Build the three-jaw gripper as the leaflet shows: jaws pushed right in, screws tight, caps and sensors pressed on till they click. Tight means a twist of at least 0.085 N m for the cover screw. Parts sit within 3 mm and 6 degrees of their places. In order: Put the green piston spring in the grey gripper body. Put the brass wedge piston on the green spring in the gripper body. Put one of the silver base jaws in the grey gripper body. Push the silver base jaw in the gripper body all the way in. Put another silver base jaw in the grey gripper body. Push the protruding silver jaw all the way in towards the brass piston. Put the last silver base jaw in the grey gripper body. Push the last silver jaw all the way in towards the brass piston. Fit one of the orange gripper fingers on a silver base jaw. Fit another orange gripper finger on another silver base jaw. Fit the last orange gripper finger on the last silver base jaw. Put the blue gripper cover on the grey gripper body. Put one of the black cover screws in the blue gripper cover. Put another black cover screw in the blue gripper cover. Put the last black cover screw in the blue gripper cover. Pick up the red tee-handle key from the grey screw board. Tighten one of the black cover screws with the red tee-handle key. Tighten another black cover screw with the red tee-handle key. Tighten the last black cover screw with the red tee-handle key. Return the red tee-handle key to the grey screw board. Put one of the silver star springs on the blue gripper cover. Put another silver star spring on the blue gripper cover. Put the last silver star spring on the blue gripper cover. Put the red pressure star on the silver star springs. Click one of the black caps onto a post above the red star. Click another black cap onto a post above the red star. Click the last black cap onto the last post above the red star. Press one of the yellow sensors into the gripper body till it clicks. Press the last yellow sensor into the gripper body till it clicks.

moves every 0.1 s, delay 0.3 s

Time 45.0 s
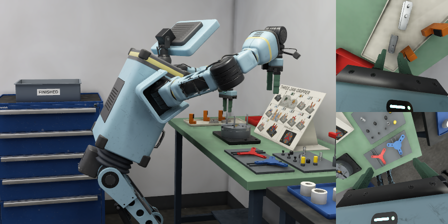C510 R604549658500600500497500400110e552527611 L594605876500600500443500582032e518546861

L500510500
L500520501
L500525502500500501500
L501524501
L501520500
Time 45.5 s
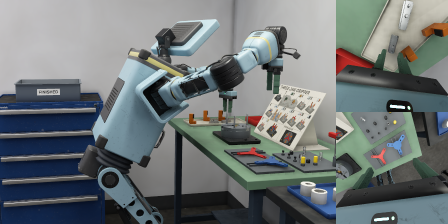C510 R604549658500600500497500400110e552527611 L594607876501600500443501582032e518547861

L500515500
L500508500
hold
hold
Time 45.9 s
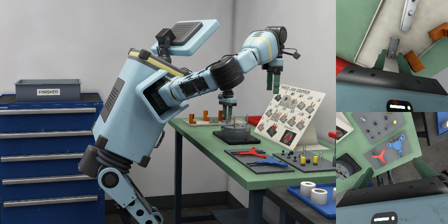C510 R604549658500600500497500400110e552527611 L594618877500600500443500582032e520553860

L500500499500500500477
hold
hold
hold
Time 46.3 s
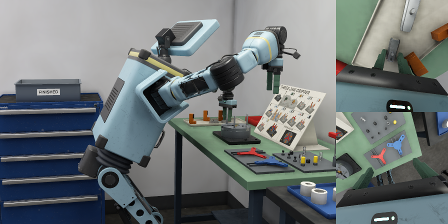C510 R604549658500600500497500400110e552527611 L594619877500600500443500582032e520553860

hold
hold
L500488501
L500474500
L500457500e498477500
